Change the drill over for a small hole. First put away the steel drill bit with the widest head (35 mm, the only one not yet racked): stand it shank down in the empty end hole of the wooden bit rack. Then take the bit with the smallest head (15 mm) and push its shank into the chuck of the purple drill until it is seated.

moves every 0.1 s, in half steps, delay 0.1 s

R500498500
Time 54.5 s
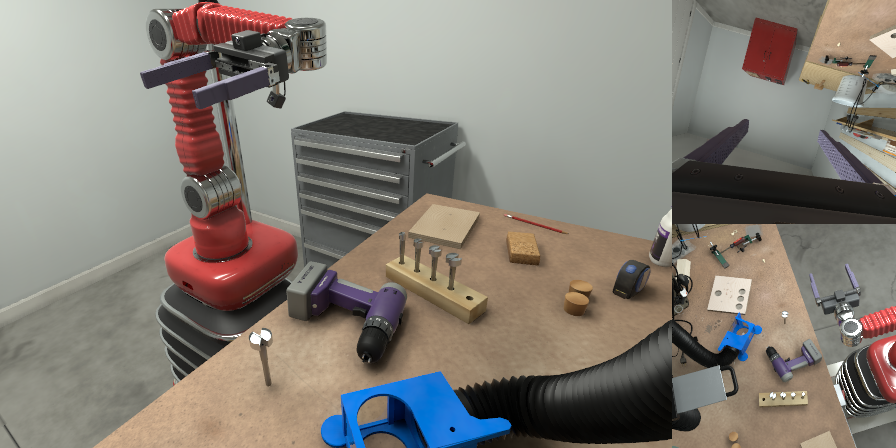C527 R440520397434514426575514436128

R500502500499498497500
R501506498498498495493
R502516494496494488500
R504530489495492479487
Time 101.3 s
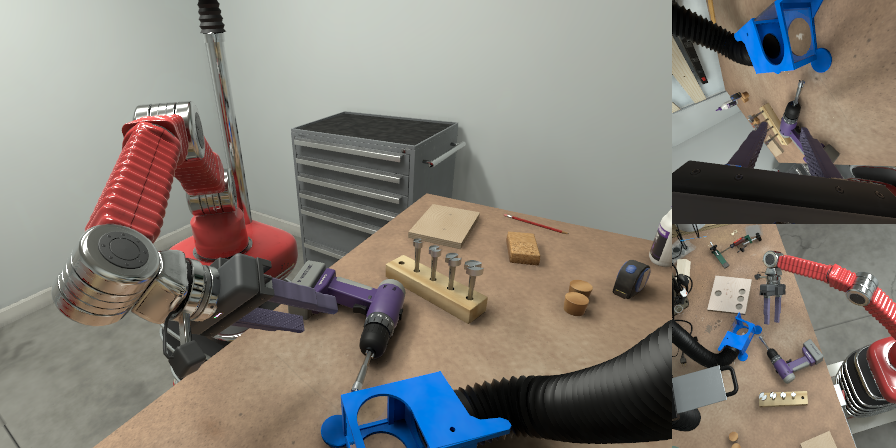C527 R489595364567558546427564524060

hold
hold
hold
hold
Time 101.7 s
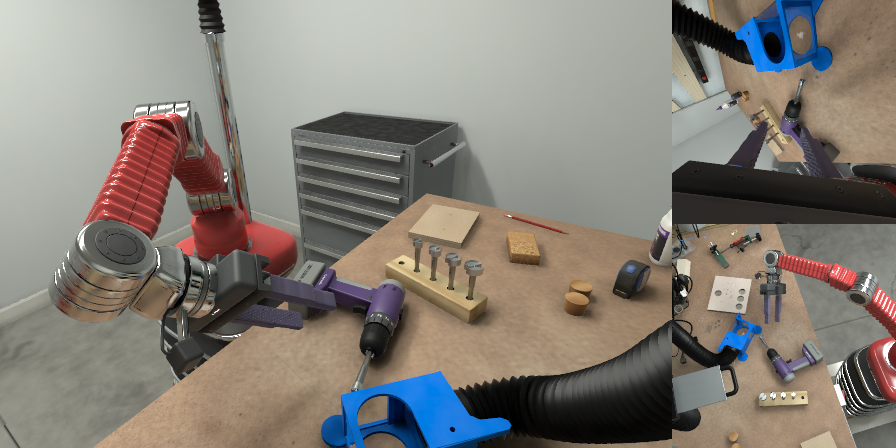C527 R489595364567558547427564524060

hold
hold
hold
hold
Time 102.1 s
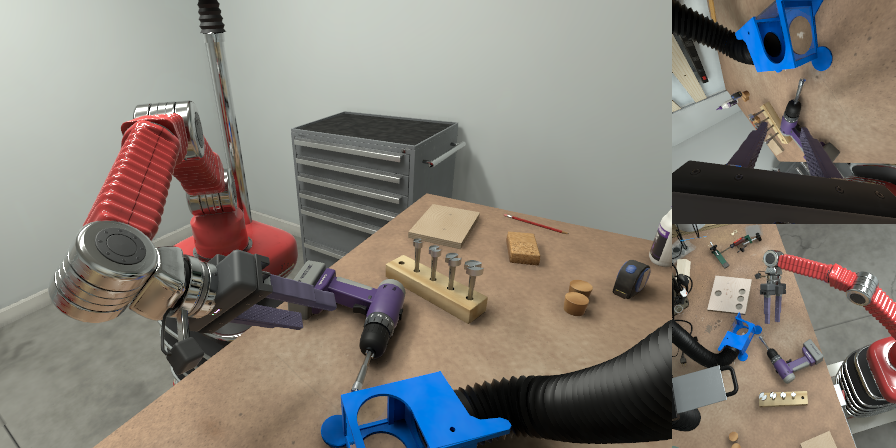C527 R489595364567558547427564524060

done
